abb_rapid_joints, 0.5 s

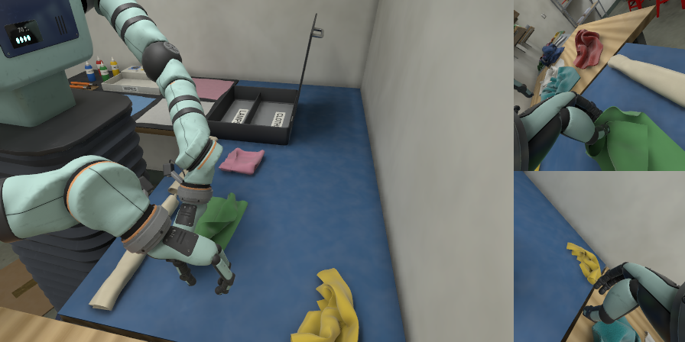R joints 30 55 -39 99 52 -64 59, 519 -286 133, 6 1 -100, 99 9 7, 32, tips 12 17 104, 18 62 105, 3 62 105. L joints 62 -10 -65 34 91 -58 -29, 424 -169 39, 0 13 -99, 0 99 13, 0, tips 14 -35 103, 18 -46 104, 4 -48 104. Torso joints 356. Base. Camera 662 -528 527, -21 79 -58, 97 25 0
T_ROB_R: MoveAbsJ [30.3,55.0,-39.2,99.3,51.9,-63.8,59.3], vmax, fine, tool0;
T_ROB_R: g_MoveTo 31.9;
T_ROB_R: Set_thumb [12.3,17.3,104.4];
T_ROB_R: Set_index [17.7,61.8,105.4];
T_ROB_R: Set_middle [3.3,61.8,105.4];
T_ROB_L: MoveAbsJ [62.0,-10.2,-65.3,34.1,91.0,-58.4,-29.4], vmax, fine, tool0;
T_ROB_L: g_MoveTo 0.0;
T_ROB_L: Set_thumb [13.5,-34.6,102.7];
T_ROB_L: Set_index [18.1,-46.2,103.8];
T_ROB_L: Set_middle [3.9,-47.9,104.0];
Set_torso [356.2];
Set_base [0.0,0.0,0.0];

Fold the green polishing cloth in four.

T_ROB_R: MoveAbsJ [30.4,55.2,-39.2,99.5,52.1,-64.0,59.4], vmax, fine, tool0;
T_ROB_R: g_MoveTo 32.1;
T_ROB_R: Set_thumb [12.5,17.4,104.4];
T_ROB_R: Set_index [17.7,61.8,105.3];
T_ROB_R: Set_middle [3.3,61.9,105.3];
T_ROB_L: MoveAbsJ [60.1,-11.3,-65.5,28.7,99.0,-51.1,-43.7], vmax, fine, tool0;
T_ROB_L: Set_thumb [14.4,-41.5,100.3];
T_ROB_L: Set_index [17.6,-41.0,101.7];
T_ROB_L: Set_middle [3.9,-45.8,103.1];
Set_torso [354.8];
Set_base [-0.1,0.0,0.0];
